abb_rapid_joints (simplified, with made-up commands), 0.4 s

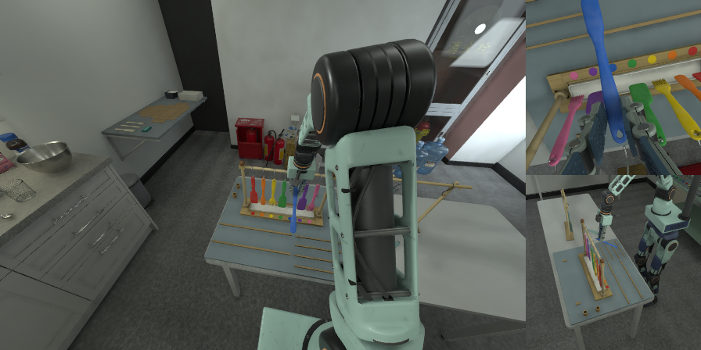R joints -28 28 -20 108 12 36 -2, 534 98 1039, 17 0 -99, -6 100 -1, 19. Torso joints 457. Base. Camera 3 150 1599, 73 13 -67, 17 -98 0
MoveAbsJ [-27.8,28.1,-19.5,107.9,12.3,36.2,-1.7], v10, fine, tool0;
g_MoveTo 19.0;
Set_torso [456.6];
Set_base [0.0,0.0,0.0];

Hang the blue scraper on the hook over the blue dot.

MoveAbsJ [-27.5,29.4,-19.8,106.2,13.5,36.5,0.5], v30, fine, tool0;
g_MoveTo 10.9;
